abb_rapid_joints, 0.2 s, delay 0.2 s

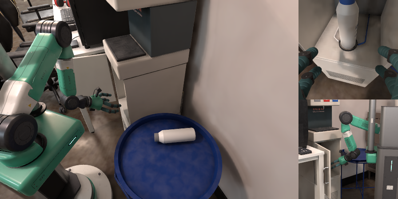R joints -101 62 141 36 -74 105, 112 454 144, 43 71 -56, 86 -51 1, 97, tips 19 -57 147, 18 57 146, -18 56 146, -18 -57 147. Torso joints 510. Camera 593 -137 850, -28 67 -68, 93 37 -2
MoveAbsJ [-101.5,61.7,140.6,35.9,-73.5,104.9], vmax, fine, tool0;
g_MoveTo 97.4;
Set_thumb [18.9,-56.9,146.7];
Set_index [18.4,56.5,146.5];
Set_middle [-18.4,56.4,146.5];
Set_ring [-18.4,-56.8,146.7];
Set_torso [509.9];

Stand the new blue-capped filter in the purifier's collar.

Stop;
